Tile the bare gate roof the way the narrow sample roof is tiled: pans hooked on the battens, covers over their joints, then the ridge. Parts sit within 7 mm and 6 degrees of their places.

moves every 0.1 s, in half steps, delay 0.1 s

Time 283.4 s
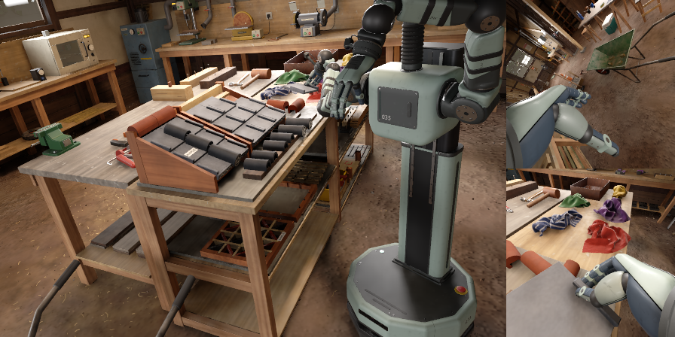C527 R550639745435575514548526583006t514525604i518545606m504544605r488540603e564646662 L544581466500600500578500563081t513510603i518411604m503411605r489410602e629542488

R392468493506498504500
R394470489506496502500
R394470487506496502500
R392472487508496502500
R392472487510494500500
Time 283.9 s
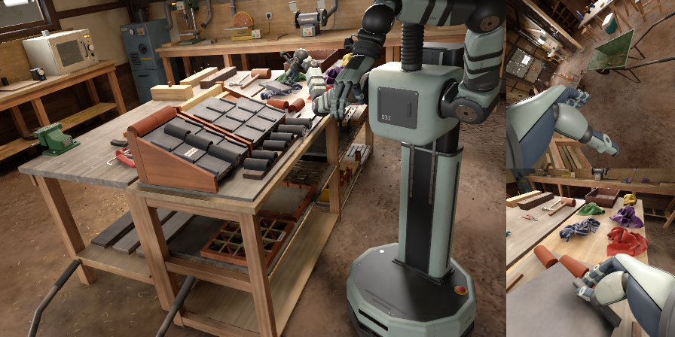C527 R521632743433573517546522586006t514525604i518545606m504544605r488539602e558644662 L544581466500600500578500563081t513510603i518411604m503411605r489410602e629542488

R394472485510492500500
R394472483510490498500
R395474481510490498500
R395474479512488496500
R395474477512488496500
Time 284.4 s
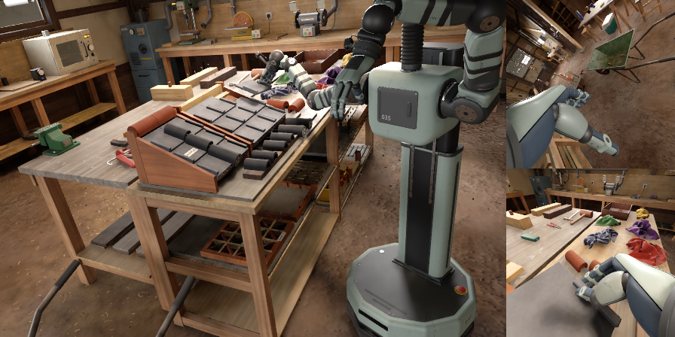C527 R491627739434573519540512591006t514525604i518545606m504544605r488539602e554637664 L544581466500600500578499563081t513510603i518411604m503411605r489410602e629542488

R399476477512486494500
R407478479514486494500
R428482482512486494500
R454486487508490496500
R478490493504494498500
